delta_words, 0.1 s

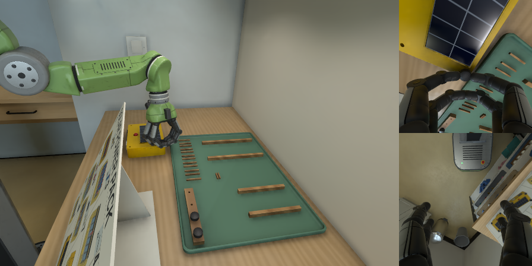R -449 179 54, 0 100 0, 68 0 73, 126, tips 18 -74 147, 18 74 147, -18 74 147, -18 -74 147. L -98 393 608, 10 99 -13, 77 1 63, 15, tips 17 14 130, 18 -16 130, -18 -5 129, -18 5 129. Base. Camera 1237, 2 49 87, 100 -5 0

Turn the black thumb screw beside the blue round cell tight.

R right 0r500500500 L near 1 cw 2 close 14t501483488i500527481m500524480r500477481 B500500500
